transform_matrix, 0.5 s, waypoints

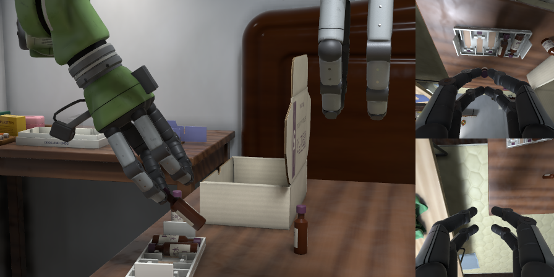R 632 -269 230, 0 0 -100, 0 100 0, 23, tips 18 -20 147, 18 19 146, -18 19 146, -18 -20 146. L 413 -114 111, 53 9 -84, -17 99 0, 7, tips 18 11 146, 18 -12 146, -18 -6 144, -18 6 144. Base. Camera 661 -846 286, -26 95 -16, 96 27 0
right matrix: -1.000 0.000 -0.002 0.632 0.000 1.000 0.001 -0.269 0.002 0.001 -1.000 0.230; gripper: 0.023; thumb: 0.018 -0.020 0.147; index: 0.018 0.019 0.146; middle: -0.018 0.019 0.146; ring: -0.018 -0.020 0.146
left matrix: -0.829 -0.168 0.534 0.413 -0.140 0.986 0.092 -0.114 -0.542 0.001 -0.840 0.111; gripper: 0.007; thumb: 0.018 0.011 0.146; index: 0.018 -0.012 0.146; middle: -0.018 -0.006 0.144; ring: -0.018 0.006 0.144
base: 0.000 0.000 0.000

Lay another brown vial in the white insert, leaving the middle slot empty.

right matrix: -1.000 0.000 -0.001 0.633 0.000 1.000 0.001 -0.269 0.001 0.001 -1.000 0.230; gripper: 0.024; index: 0.018 0.020 0.146; middle: -0.018 0.020 0.146
left matrix: -0.804 -0.133 0.580 0.397 -0.108 0.991 0.078 -0.132 -0.585 0.000 -0.811 0.089; gripper: 0.000; thumb: 0.018 0.007 0.145; index: 0.018 -0.006 0.145; middle: -0.018 -0.007 0.144; ring: -0.018 0.007 0.144
